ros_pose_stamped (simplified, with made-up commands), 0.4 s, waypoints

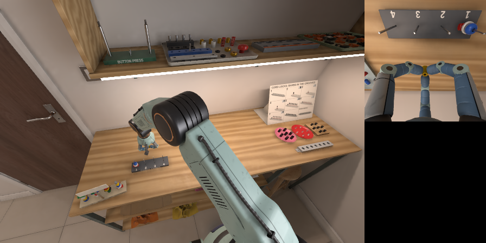R 539 318 95, 17 1 -98, 45 89 9, 10, tips 0 -14 132, 12 6 132, -11 6 131. Base. Camera 48 197 774, 70 -11 -71, -16 -99 0
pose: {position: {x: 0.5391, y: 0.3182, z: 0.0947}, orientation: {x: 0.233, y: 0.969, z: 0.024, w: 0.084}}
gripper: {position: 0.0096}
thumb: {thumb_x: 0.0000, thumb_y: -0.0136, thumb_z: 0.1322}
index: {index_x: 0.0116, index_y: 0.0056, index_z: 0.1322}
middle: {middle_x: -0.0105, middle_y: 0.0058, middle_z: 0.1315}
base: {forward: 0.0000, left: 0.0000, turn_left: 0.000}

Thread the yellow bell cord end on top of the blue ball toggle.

pose: {position: {x: 0.4774, y: 0.3912, z: 0.0994}, orientation: {x: 0.234, y: 0.970, z: 0.020, w: 0.063}}
gripper: {position: 0.0000}
thumb: {thumb_x: 0.0000, thumb_y: -0.0087, thumb_z: 0.1293}
index: {index_x: 0.0052, index_y: 0.0004, index_z: 0.1265}
middle: {middle_x: -0.0065, middle_y: 0.0037, middle_z: 0.1293}
base: {forward: 0.0000, left: -0.0001, turn_left: 0.000}
